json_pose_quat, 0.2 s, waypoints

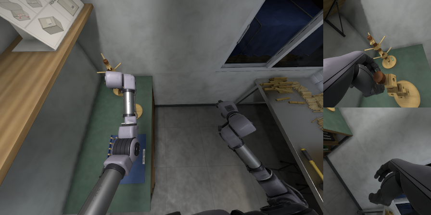R 418 -435 350, 19 -39 -90, 98 6 18, 43, tips 15 18 124, 23 76 125, 5 76 125, -11 40 66, -27 38 59. L 692 162 382, 0 -1 -100, -90 -44 1, 34, tips 14 -22 124, 23 -72 126, 5 -71 125, -12 -41 58, -27 -39 53. Base. Camera 221 -13 964, 43 -9 -90, -21 -98 0
{"right": {"position": [0.418, -0.435, 0.350], "rotation": [0.207, 0.680, 0.699, -0.076], "gripper": 0.043, "thumb": [0.015, 0.018, 0.124], "index": [0.023, 0.076, 0.125], "middle": [0.005, 0.076, 0.125], "ring": [-0.011, 0.040, 0.066], "little": [-0.027, 0.038, 0.059]}, "left": {"position": [0.692, 0.162, 0.382], "rotation": [0.007, 0.849, -0.528, 0.003], "gripper": 0.034, "thumb": [0.014, -0.022, 0.124], "index": [0.023, -0.072, 0.126], "middle": [0.005, -0.071, 0.125], "ring": [-0.012, -0.041, 0.058], "little": [-0.027, -0.039, 0.053]}, "base": [0.000, 0.000, 0.000]}

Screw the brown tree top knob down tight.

{"right": {"rotation": [0.207, 0.680, 0.699, -0.075], "ring": [-0.011, 0.041, 0.065]}, "left": {"position": [0.693, 0.161, 0.383], "rotation": [0.003, 0.953, -0.303, -0.001], "gripper": 0.026, "thumb": [0.015, -0.027, 0.124], "index": [0.022, -0.065, 0.126], "middle": [0.005, -0.067, 0.126], "ring": [-0.012, -0.040, 0.066], "little": [-0.027, -0.038, 0.059]}}
